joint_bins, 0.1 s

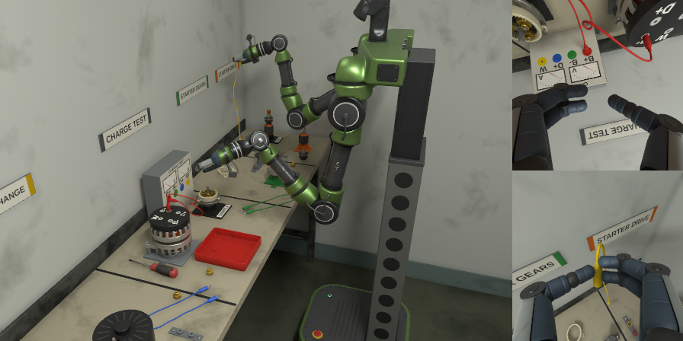R joints 14 46 120 29 -97 103, 695 -347 495, 80 -40 -45, -46 -89 -4, 5, tips 0 -12 128, 12 10 130, -12 11 130. L joints 5 2 137 -41 -71 -100, 580 330 258, 83 8 -55, 10 95 29, 26, tips 0 22 130, 12 -21 131, -12 -21 130. Torso joints 619. Base. Camera -121 1607 964, 32 -84 -44, -94 -35 -2

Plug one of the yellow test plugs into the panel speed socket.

127 128 129 125 130 124 0 128 128 128 128 128 128 128 128 128 128 128 128 128 128 128 52 128 128 128 128 128 128 128 128 128 128 128 128 128
